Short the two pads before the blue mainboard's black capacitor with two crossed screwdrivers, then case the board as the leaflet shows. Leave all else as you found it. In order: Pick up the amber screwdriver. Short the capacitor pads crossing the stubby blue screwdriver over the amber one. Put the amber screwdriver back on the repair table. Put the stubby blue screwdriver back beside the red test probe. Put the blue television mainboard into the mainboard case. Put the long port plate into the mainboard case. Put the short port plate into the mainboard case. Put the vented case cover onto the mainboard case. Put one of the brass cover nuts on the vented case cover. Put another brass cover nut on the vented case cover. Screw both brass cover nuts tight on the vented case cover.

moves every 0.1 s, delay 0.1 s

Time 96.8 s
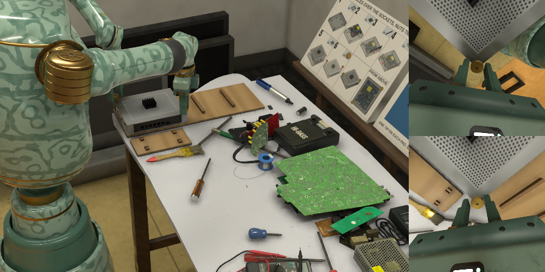C534 R485777694499600500504500600031e478695628 L429777713500600500452500412031e384687758

R500500500500444500500e500503499 L500500500499444500500e499500500
R500500500500444500500 L499500500500445500500
R500499500500444500500 L500499499500445500500
R500500499500445500500 L500500499500444500500
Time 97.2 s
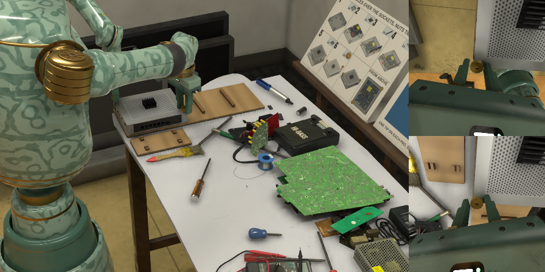C534 R485777695499600499429500570031e478697627 L429777713500600500532500405031e384687758

R500500499500445500500 L500500500500444500500
R500500500500445500500e499502499 L499500500499445500500
R500499500500445500500 L499499500499445500500
R499499500500444500500 L500499500500445500500
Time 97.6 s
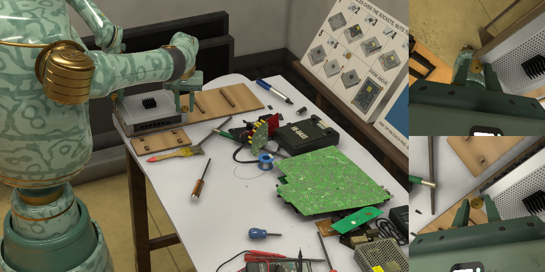C534 R485777695499600500400499496031e478699626 L429777713501600499591499459031e382689758

R500500499500444500500 L500500499500444501500e502500500
R500500500500445500500 L500500499499444501500
R500499500501445500500 L500499500499445500500
R499500500501444500500 L499499500500445500500
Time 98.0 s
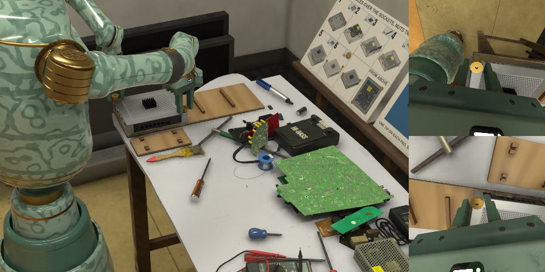C534 R485777695499600499435499424031e477701626 L429777713500600499592500539031e382689758

R500500499500444499500e502501499 L499499500500445500500
R500499500500445499500 L500500499499445500500e500500500
R499499500500445500500 L500500500499444500500
R499499500500445500500 L500499500500444500500
